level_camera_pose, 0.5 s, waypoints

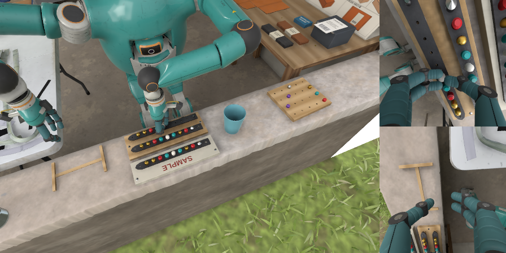R -462 556 381, 1 100 1, -35 -1 94, 33, tips 0 -25 145, 12 24 146, -12 24 147. L -133 650 456, 0 100 0, -6 0 -100, 2, tips 0 11 130, 12 -8 131, -12 -7 131. Base. Camera 679, -4 82 57, 100 5 0
R384639345501600501465499594033t500500500i500500500m500500500 L467662364500600500494500400002t500500500i500500500m500500500 B500500500

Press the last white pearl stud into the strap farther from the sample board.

Rt500499500i500499500 L467666364500600500494500400000t500497499i500502500m500502500
